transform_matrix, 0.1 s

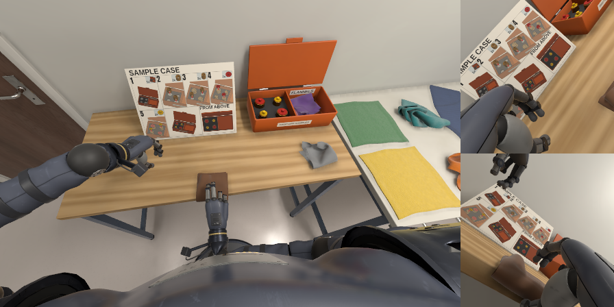R 356 26 866, 82 -4 -58, 57 -3 82, 60, tips 15 9 124, 24 84 125, 7 84 125, -10 40 66, -21 39 60. L 455 201 1003, 8 -3 -100, -90 43 -8, 28, tips 15 -25 124, 23 -68 126, 6 -69 125, -10 -40 66, -22 -39 59. Base. Head -8 58. Camera 118 -10 1526, 52 -7 -85, -14 -99 0
right matrix: 0.050 0.575 0.817 0.356 0.999 -0.027 -0.043 0.026 -0.002 0.818 -0.575 0.866; gripper: 0.060; thumb: 0.015 0.009 0.124; index: 0.024 0.084 0.125; middle: 0.007 0.084 0.125; ring: -0.010 0.040 0.066; little: -0.021 0.039 0.060
left matrix: -0.427 -0.901 0.077 0.455 -0.904 0.426 -0.035 0.201 -0.002 -0.085 -0.996 1.003; gripper: 0.028; thumb: 0.015 -0.025 0.124; index: 0.023 -0.068 0.126; middle: 0.006 -0.069 0.125; ring: -0.010 -0.040 0.066; little: -0.022 -0.039 0.059
base: 0.000 0.000 0.000
head: -0.139 1.013

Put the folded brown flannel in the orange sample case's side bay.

right matrix: 0.050 0.575 0.817 0.357 0.999 -0.027 -0.042 0.026 -0.002 0.818 -0.575 0.869; gripper: 0.051; thumb: 0.015 0.017 0.124; index: 0.024 0.077 0.125; middle: 0.007 0.077 0.125
left matrix: -0.426 -0.901 0.077 0.455 -0.905 0.425 -0.035 0.201 -0.001 -0.084 -0.996 1.003; index: 0.023 -0.068 0.125; middle: 0.006 -0.068 0.125; ring: -0.010 -0.041 0.066; little: -0.021 -0.039 0.059
